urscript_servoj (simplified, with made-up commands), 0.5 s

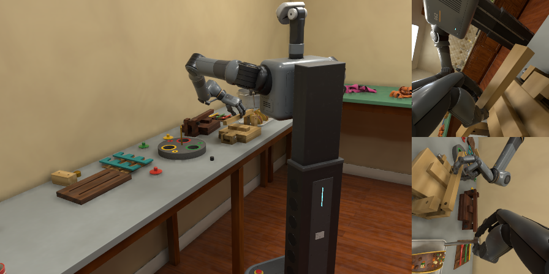R joints 35 46 -24 104 70 -57 -60, 671 -146 212, 62 4 -79, 5 99 9, 5, tips 17 31 123, 25 61 125, 6 45 64, -14 43 56. L joints 91 46 -120 75 -4 68 25, 523 31 130, 7 -46 -89, 84 51 -19, 19, tips 17 -28 124, 25 -63 124, 6 -63 123, -14 -42 57. Torso joints 748. Base. Camera -1371 1020 712, 88 -36 -31, -39 -92 -4
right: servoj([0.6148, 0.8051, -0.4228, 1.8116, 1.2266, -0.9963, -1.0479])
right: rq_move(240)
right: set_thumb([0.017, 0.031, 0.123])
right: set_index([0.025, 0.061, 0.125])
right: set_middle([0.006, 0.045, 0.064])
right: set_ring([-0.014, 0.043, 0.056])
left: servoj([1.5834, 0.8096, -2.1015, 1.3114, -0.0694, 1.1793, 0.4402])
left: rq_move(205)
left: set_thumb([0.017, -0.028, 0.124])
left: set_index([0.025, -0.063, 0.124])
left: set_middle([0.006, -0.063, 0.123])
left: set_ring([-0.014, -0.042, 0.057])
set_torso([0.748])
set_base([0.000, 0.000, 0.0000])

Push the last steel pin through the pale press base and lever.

right: servoj([0.6137, 0.8058, -0.4222, 1.8134, 1.2263, -0.9962, -1.0472])
right: rq_move(255)
right: set_thumb([0.019, 0.042, 0.120])
right: set_index([0.024, 0.050, 0.121])
right: set_ring([-0.013, 0.043, 0.056])
left: servoj([1.5938, 0.7975, -2.1381, 1.3249, -0.0741, 1.1128, 0.4177])
left: rq_move(244)
left: set_thumb([0.021, -0.059, 0.112])
left: set_index([0.024, -0.048, 0.119])
left: set_middle([0.006, -0.046, 0.115])
left: set_ring([-0.013, -0.042, 0.057])
set_base([0.000, 0.000, -0.0001])
